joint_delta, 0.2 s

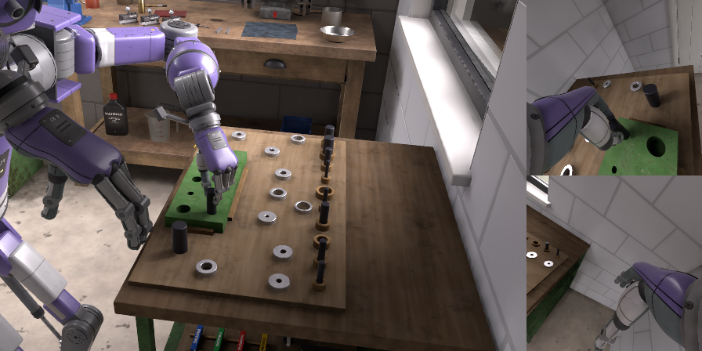R joints 29 116 21 112 104 -66 32, 457 -337 325, 0 0 -100, 100 0 0, 96, tips 15 -12 123, 21 106 124, 4 106 125, -13 107 122. L joints 109 57 -88 125 66 -57 35, 458 101 82, -4 -1 -100, -77 64 2, 7, tips 16 -31 123, 15 -61 126, 7 -45 63, -10 -43 56. Torso joints 412. Base. Camera 742 -783 690, -17 84 -51, 97 22 4

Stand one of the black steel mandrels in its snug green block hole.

L489499496498486507502493t501491498i502511497m500500500r500500500
